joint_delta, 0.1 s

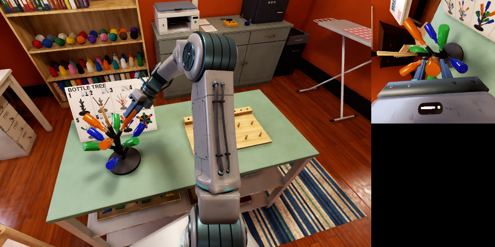R joints 27 38 23 95 38 62 -55, 590 54 267, 4 73 -69, 43 -63 -64, 34. Torso joints 554. Base. Head -28 46. Camera -22 112 788, 62 -33 -71, -47 -88 0

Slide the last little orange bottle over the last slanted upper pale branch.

R498501500502501496500497 B500500500
